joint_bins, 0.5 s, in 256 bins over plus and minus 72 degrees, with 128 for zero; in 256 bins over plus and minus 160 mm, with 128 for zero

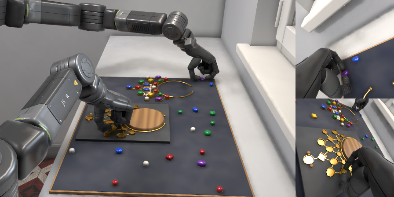R joints 81 35 -81 121 52 -68 43, 444 -17 20, 0 0 -100, 72 69 0, 3, tips 18 34 107, 18 58 109, 7 45 62, -10 42 56, -22 42 51. L joints 82 38 -69 63 50 -62 41, 710 317 6, 0 -1 -100, -98 -22 0, 7, tips 18 -32 106, 18 -63 108, 6 -44 74, -10 -40 66, -22 -39 60. Torso joints 183. Base. Camera 556 -702 491, -3 88 -48, 100 4 1

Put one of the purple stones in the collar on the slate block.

128 128 128 128 128 128 128 19 127 119 131 127 136 131 128 128 128 128 128 128 128 128 128 128 128 128 128 127 128 128 5 128 125 127 128 133 127 128 128 128 128 128 127 129 128 127 128 128 128 128
